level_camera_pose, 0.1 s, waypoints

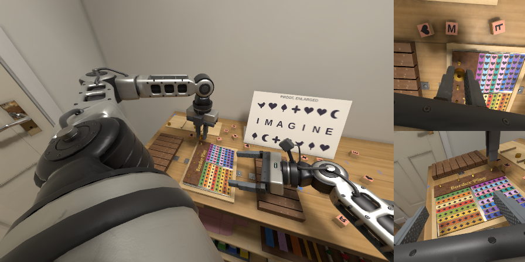R 127 348 258, -85 34 39, 42 0 91, 110. L 21 352 420, 0 100 0, 90 0 -44, 18. Base. Head 57 38. Camera 434, 0 62 79, 100 0 0
R532587315415534539542500591110 L505588355500600500590500456018 B500500500 E500500

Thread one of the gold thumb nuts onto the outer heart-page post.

R532587315415534540542500591110 L505594356500600500589500455000 B500500499 E498500
